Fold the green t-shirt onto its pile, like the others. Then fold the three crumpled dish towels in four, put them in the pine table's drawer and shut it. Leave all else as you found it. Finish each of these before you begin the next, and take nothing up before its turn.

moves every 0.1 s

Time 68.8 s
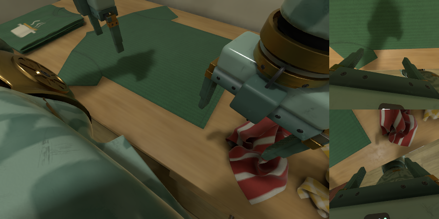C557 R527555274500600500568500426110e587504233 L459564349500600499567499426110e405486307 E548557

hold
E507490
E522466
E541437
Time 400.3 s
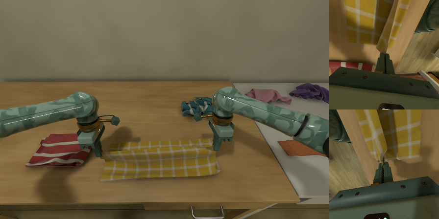C545 R551632324501596471495529596003e601570287 L437633318502596471505471405002e386560283 E500545

R500521519497500499500 L500520521497500500500
R501519518 L499518519
R501517517 L499516518
R501515516501500500500 L500515517
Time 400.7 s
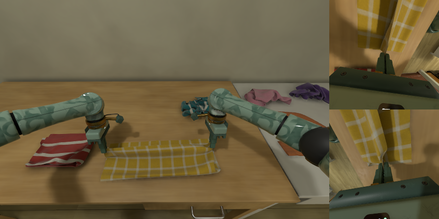C545 R551640331502595468496532595003e592574291 L438641326502595469504469405002e394564288 E500545

R501515515 L500514516
R501514515 L500513515
R500513514 L499512513
R500511513502500500500 L499511512502500500500
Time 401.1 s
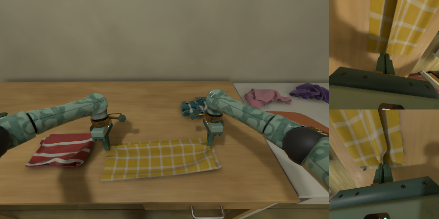C545 R551646338501595469496531595003e585576293 L437646332502595469504469405002e400568291 E500545

R501510511 L500509511
R501506506502500499500 L500505507
L499502502501500501500
hold
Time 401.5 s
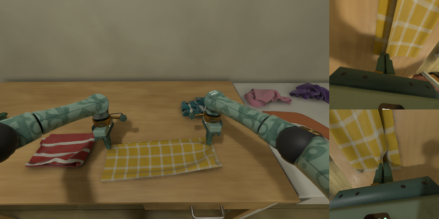C545 R551648340502596470496530595003e581577294 L437649335501596471505471404002e403570292 E500545

L500499499
hold
hold
R502495498502500500511 L500499500503500500511
R503490496504500501522 L500499501505500500520
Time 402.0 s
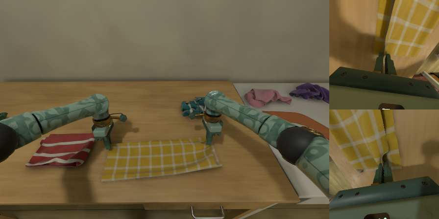C545 R551648340502596472496528596012e583577293 L438648335501596472505472404013e402570291 E500545

R502489496505499501500 L500499502506500500500
R501491498505500500505 L500499503507500501504
R501494500506500500500 L500499503508500501500
R501496501506500501500e511504493 L500500504508500500500
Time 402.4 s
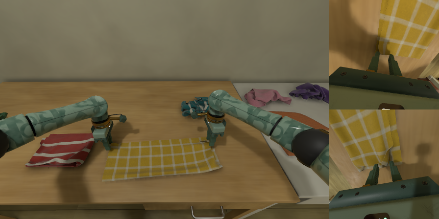C545 R552644339502598480495520598030e590576290 L437648336501598482505482402026e399569289 E500545

R501499504507500501500 L500500506509500500500
R501502508509500500500 L500500509510500501500
R500504512510500500500 L500500513511500501500
R500505514510500501500 L500501514511500500500
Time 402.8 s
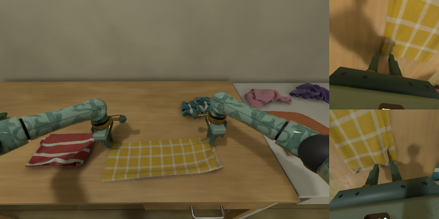C545 R552645342501600492495508600030e593578288 L438648340500600496505496400026e396569287 E500545

R500504513510500501500 L500501512509500500500
R500502510509500500500 L500500509507500500500
R500497506507500500500 L500495505505500500500
R500493503506500501503 L500490501504500500505
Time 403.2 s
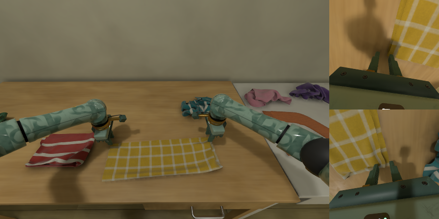C545 R552646347500600504495496600030e594579286 L438648344500600507505507400026e395570286 E500545

R500487502505500500500 L500483500503500500500e493489500
R500481501503500500504 L500478499502500501506
R500476501502500500500 L500472499
R500475501502500500500 L500471497500500500500
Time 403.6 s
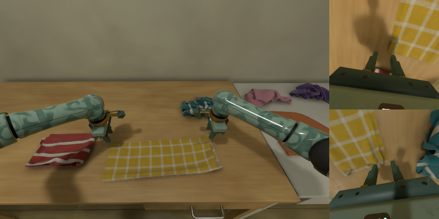C545 R552638348500600510495490599036e597577286 L438639344499599510505510401036e391565286 E500545

R500484500 L500480498
hold
hold
L500500500
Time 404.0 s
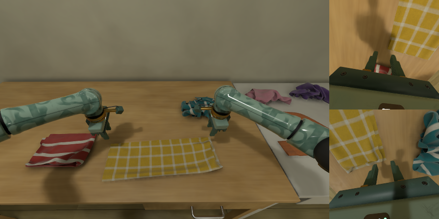C545 R552634348500599511495489599036e599575286 L438634344500599510505510401036e390562286 E500545

R501497499 L501498499500499500500
R503487496498503500500 L506490497499493500500
R506478493496505500500 L513483495497487499500
R508474491496506500500 L517479494496483499500
